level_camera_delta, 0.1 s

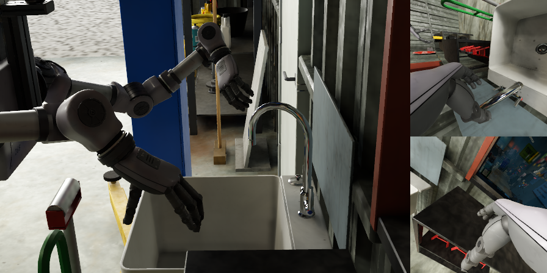R -95 490 820, 0 100 0, 100 0 -4, 96, tips 15 -12 123, 26 105 124, 5 106 125, -16 106 122, -40 102 103. L 100 548 1599, 72 69 -3, 30 -28 91, 62, tips 15 -8 125, 24 -85 126, 5 -85 125, -14 -85 122, -36 -85 109. Base. Camera 1772, -2 39 92, 100 4 0

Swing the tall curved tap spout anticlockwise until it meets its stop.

R500500500 L512510500500500500493t500497500i500504500m500504500r500504500l501504500
